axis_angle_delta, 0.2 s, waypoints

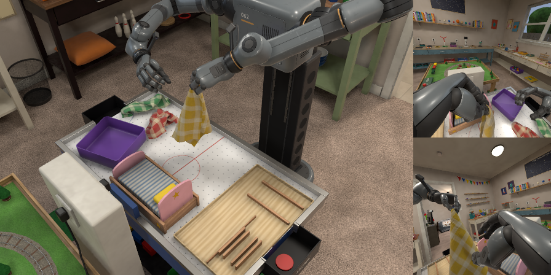R 474 -145 298, -13 86 -49, 83 37 43, 40, tips 17 19 124, 26 75 125, 6 75 125, -15 75 121. L 491 41 392, -6 -65 -76, -99 11 -2, 0, tips 16 -38 124, 24 -50 125, 6 -48 125, -13 -47 121. Base. Camera 1134 753 1070, -50 -52 -69, -70 72 -4

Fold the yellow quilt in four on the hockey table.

right position: 0.3 -0.1 -2.1; rotation: 0.61 0.70 -0.38 8.8; thumb: 0.0 0.0 0.0; index: 0.0 -0.1 0.0; middle: 0.0 0.1 0.0; ring: 0.0 0.0 0.0
left position: 0.4 -0.4 0.6; rotation: 0.95 0.12 -0.27 1.6; thumb: 0.4 -2.5 -1.1; index: -0.1 1.5 -0.7; middle: 0.0 0.8 -0.4; ring: 0.0 0.0 0.0
base: 0.0 0.0 0.0
